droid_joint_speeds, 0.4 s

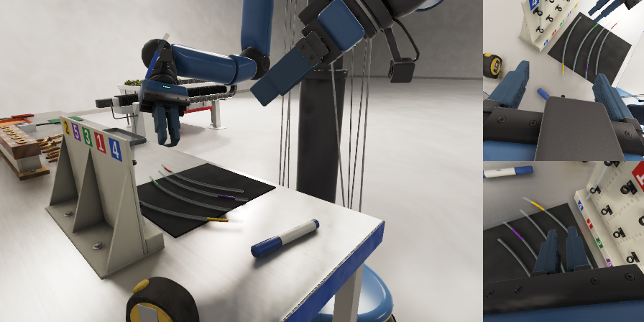R joints 39 -1 102 41 -78 99, 503 -370 989, 67 29 -69, 58 -78 24, 15. L joints -20 51 39 50 -84 -86, 628 -159 1094, -16 -75 -64, -98 21 0, 94. Torso joints 816. Base. Camera 1044 -149 1133, -93 -13 -33, -13 99 -3

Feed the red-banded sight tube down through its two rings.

[-0.21, -0.01, 0.06, -0.92, -0.55, -0.04, 0.84, 0.00, 0.01, -0.02, 0.00, 0.01, -0.01, 0.00, 0.000, 0.000, 0.000, 0.000]
